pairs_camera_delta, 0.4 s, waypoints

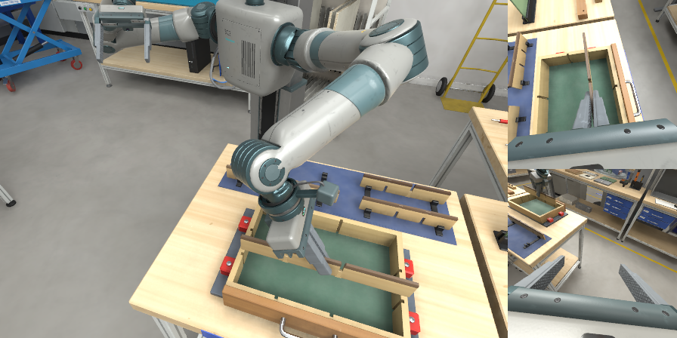R -401 -343 863, 7 98 -16, -99 5 -12, 128. L 135 185 538, 49 74 47, -30 65 -70, 5. Base. Camera 1495, 2 -73 -68

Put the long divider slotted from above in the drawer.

R: position x=+0 y=+0 z=+0 rotation rx=+0.0 ry=+0.0 rz=+0.0 | L: position x=-1 y=+16 z=+15 rotation rx=+0.0 ry=+0.0 rz=+0.1 grip=-5 | base forward=+0 left=+0 turn_left=+0.0
